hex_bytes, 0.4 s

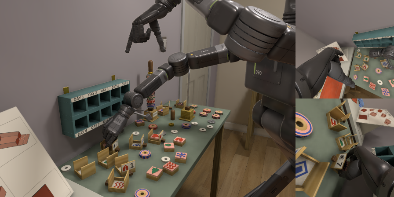R -171 466 852, -43 89 15, -31 1 -95, 25, tips 16 19 124, 15 72 125, 6 45 63, -10 43 56, -22 42 51. L -9 49 717, 0 100 0, 99 0 15, 72, tips 15 12 123, 15 -105 124, 6 -43 74, -10 -40 66, -21 -39 59. Base. Camera 499, 0 29 96, 100 1 0

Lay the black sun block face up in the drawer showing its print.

8077FF80F800800800E577F97D380D7F782E810800800800800800800800800800800800800800800800412800800800800800800800800800800800800800800800800800800
